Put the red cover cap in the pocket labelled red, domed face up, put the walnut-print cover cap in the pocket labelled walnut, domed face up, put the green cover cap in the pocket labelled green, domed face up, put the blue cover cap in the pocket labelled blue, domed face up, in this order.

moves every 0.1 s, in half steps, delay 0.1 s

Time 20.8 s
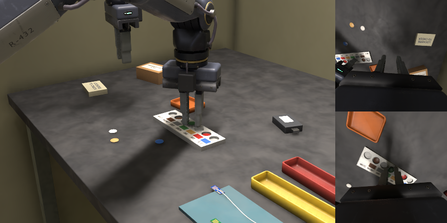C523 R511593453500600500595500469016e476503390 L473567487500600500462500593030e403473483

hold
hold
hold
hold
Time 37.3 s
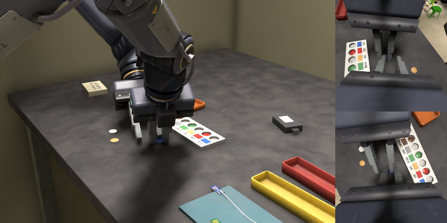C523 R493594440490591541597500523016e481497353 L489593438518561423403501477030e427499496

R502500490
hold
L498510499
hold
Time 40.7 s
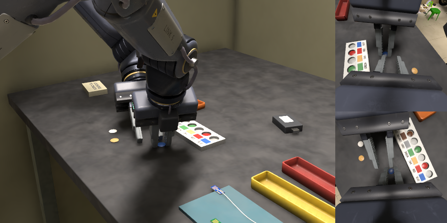C523 R494594436490591541597500522016e481497350 L489594438518559422403500477030e427501496

hold
hold
hold
hold
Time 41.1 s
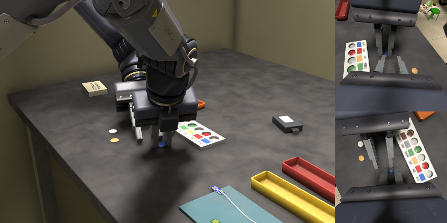C523 R494594436490591541597500522016e481497350 L489594438518559422403500477030e427501496

hold
hold
hold
hold
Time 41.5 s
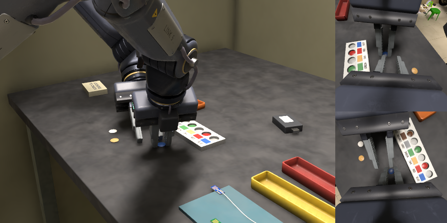C523 R494594436490591541597500522016e481497350 L489594438518559422403500477030e427501496

hold
hold
hold
hold
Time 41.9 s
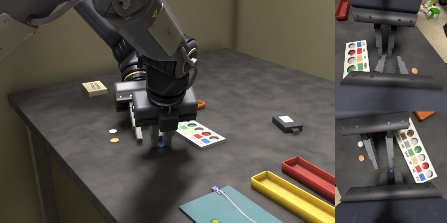C523 R494594436490591541597500522016e481497350 L489594438518559422403500477030e427501496

hold
hold
hold
hold
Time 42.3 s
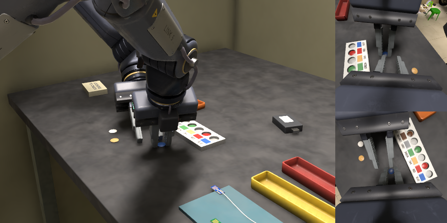C523 R494594436490591541597500522016e481497350 L489594438518559422403500477030e427501496

hold
hold
hold
hold
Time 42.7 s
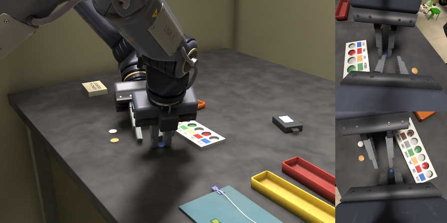C523 R494594436490591541597500522016e481497350 L489594438518559422403500477030e427501496

hold
hold
hold
hold
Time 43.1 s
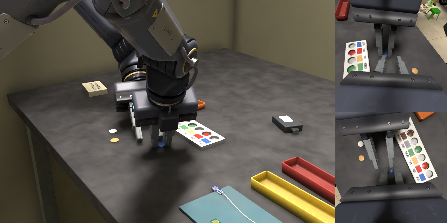C523 R494594436490591541597500522016e481497350 L489594438518559422403500477030e427501496

hold
hold
hold
hold
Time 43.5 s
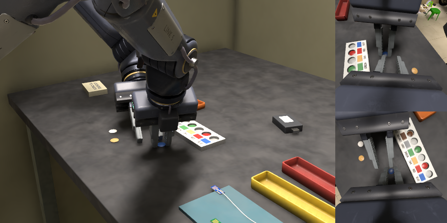C523 R494594436490591541597500522016e481497350 L489594438518559422403500477030e427501496

hold
hold
hold
hold
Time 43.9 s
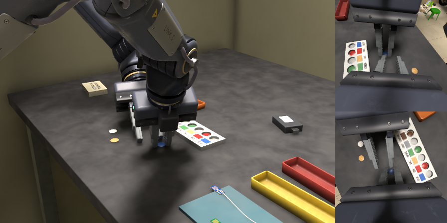C523 R494594436490591541597500522016e481497350 L489594438518559422403500477030e427501496

hold
hold
hold
hold
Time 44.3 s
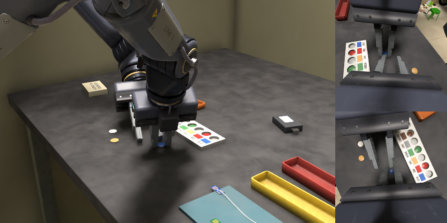C523 R494594436490591541597500522016e481497350 L489594438518559422403500477030e427501496

hold
hold
hold
hold
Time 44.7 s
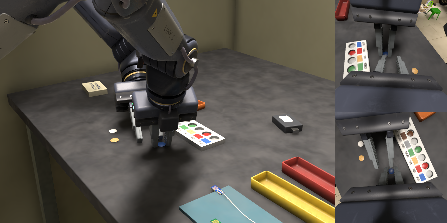C523 R494594436490591541597500523016e481497350 L489594438518559422403500477030e427501496

hold
hold
hold
hold
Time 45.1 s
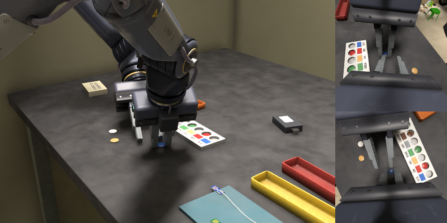C523 R494594436490591541597500522016e481497350 L489594438518559422403500477030e427501496

hold
hold
hold
hold
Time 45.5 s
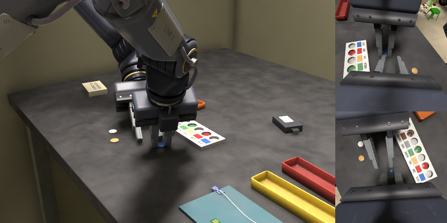C523 R494594436490591541597500522016e481497350 L489594438518559422403500477030e427501496

hold
hold
hold
hold
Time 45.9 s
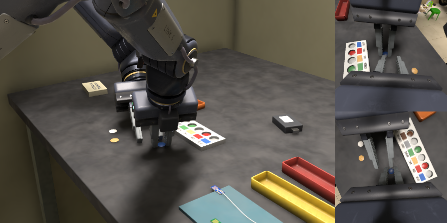C523 R494594436490591541597500522016e481497350 L489594438518559422403500477030e427501496

hold
hold
hold
hold
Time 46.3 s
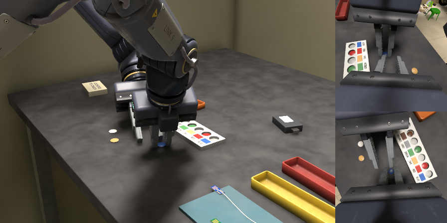C523 R494594436490591541597500522016e481497350 L489594438518559422403500477030e427501496

hold
hold
hold
hold
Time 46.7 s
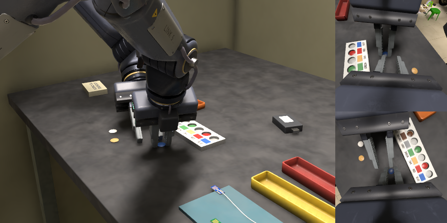C523 R494594436490591541597500522016e481497350 L489594438518559422403500477030e427501496

hold
hold
hold
hold
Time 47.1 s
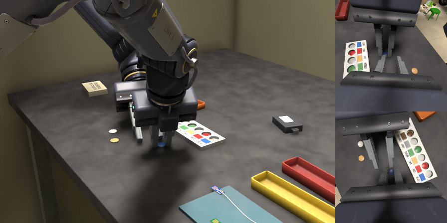C523 R494594436490591541597500522016e481497350 L489594438518559422403500477030e427501496

hold
hold
hold
hold
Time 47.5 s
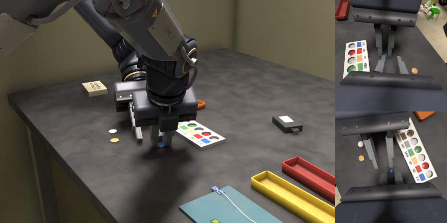C523 R494594436490591541597500522016e481497350 L489594438518559422403500477030e427501496

hold
hold
hold
hold
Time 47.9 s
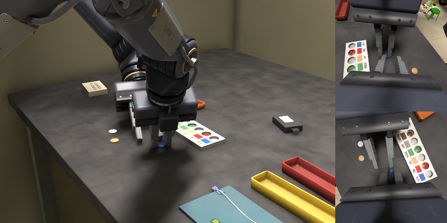C523 R494594436490591541597500522016e481497350 L489594438518559422403500477030e427501496

hold
hold
hold
hold
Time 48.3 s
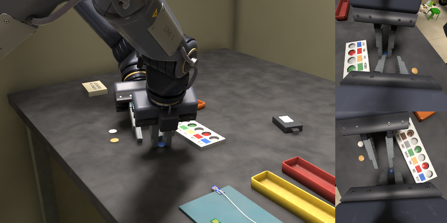C523 R494594436490591541597500522016e481497350 L489594438518559422403500477030e427501496

hold
hold
hold
hold
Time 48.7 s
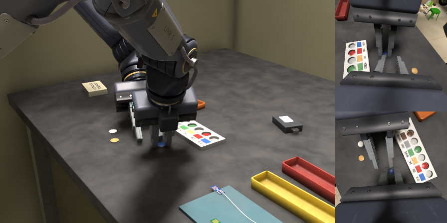C523 R494594436490591541597500522016e481497350 L489594438518559422403500477030e427501496

hold
hold
hold
hold
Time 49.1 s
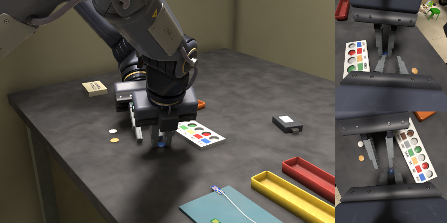C523 R494594436490590541597500522016e481497350 L489594438518559422403500477030e427501496

hold
hold
hold
hold
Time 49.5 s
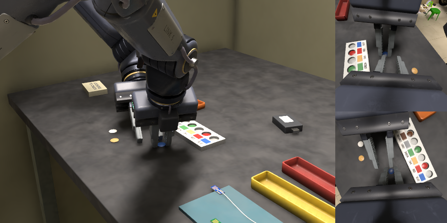C523 R494594436490591541597500522016e481497350 L489594438518559422403500477030e427501496

hold
hold
hold
hold
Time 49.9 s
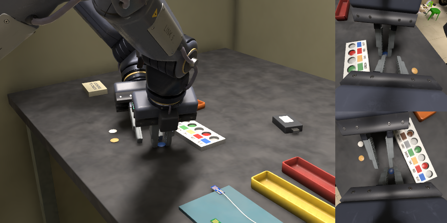C523 R494594436490591541597500522016e481497350 L489594438518559422403500477030e427501496

hold
hold
hold
hold
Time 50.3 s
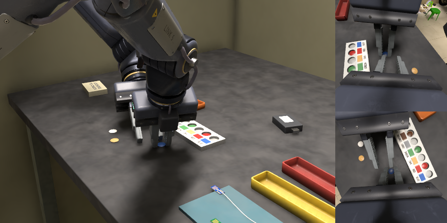C523 R494594436490591541597500523016e481497350 L489594438518559422403500477030e427501496

hold
hold
hold
hold
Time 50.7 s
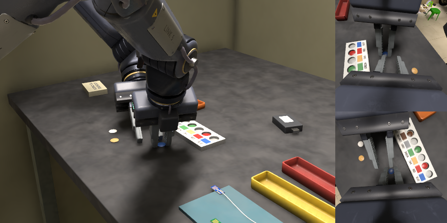C523 R494594436490591541597500522016e481497350 L489594438518559422403500477030e427501496

hold
hold
hold
hold
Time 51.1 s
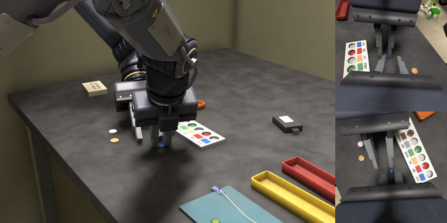C523 R494594436490591541597500522016e481497350 L489594438518559422403500477030e427501496

hold
hold
hold
hold
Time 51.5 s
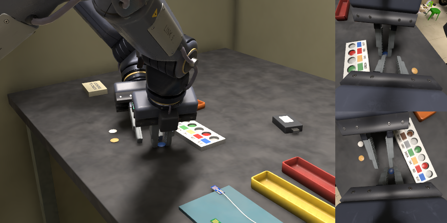C523 R494594436490590541597500522016e481497350 L489594438518559422403500477030e427501496

hold
hold
hold
hold
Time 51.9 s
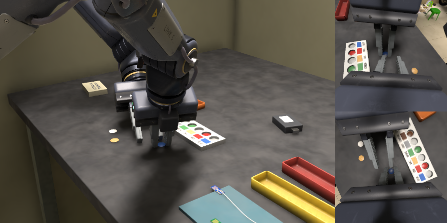C523 R494594436490591541597500522016e481497350 L489594438518559422403500477030e427501496

hold
hold
hold
hold
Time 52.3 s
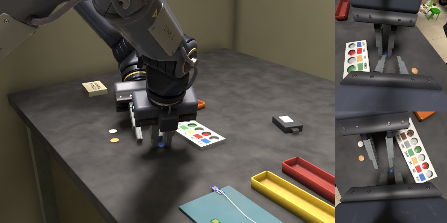C523 R494594436490591541597500522016e481497350 L489594438518559422403500477030e427501496

hold
hold
hold
hold
